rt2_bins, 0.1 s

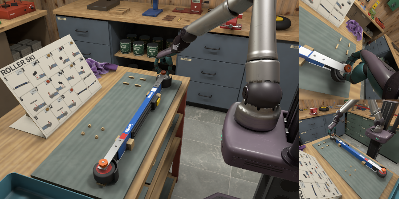R 486 -315 90, -2 -1 -100, 99 -14 -2, 33, tips 15 23 124, 24 71 126, 6 71 126, -10 40 66, -21 39 60. Base. Camera 176 784 676, 27 -79 -55, -94 -33 1

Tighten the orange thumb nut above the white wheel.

0 128 128 128 128 128 170 166 128 128 128 128 128 128 128 128 128 128 128 128 128 128 128 128 128 128
